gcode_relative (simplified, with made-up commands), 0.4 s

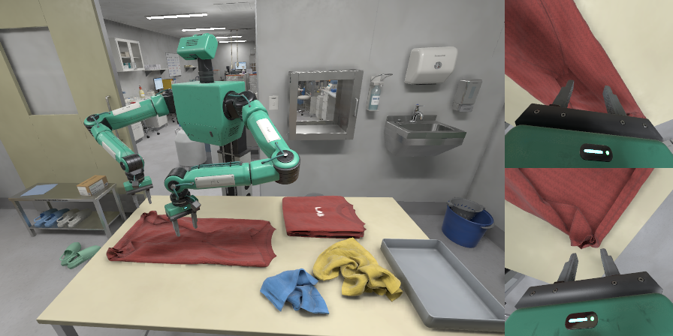R 473 -100 90, 0 1 -100, 92 -39 -1, 45. L 522 248 114, 0 -1 -100, 94 -33 0, 58. Base. Camera 963 849 679, -76 -50 -42, -54 84 -4

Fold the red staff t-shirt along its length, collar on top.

T1 G91 G1 X-7.9 Y5.3 Z-3.3 A0.0 B-0.3 C-12.3 S44.7
T2 G91 G1 X47.0 Y-62.1 Z-2.4 A0.1 B-0.2 C-13.8 S50.8
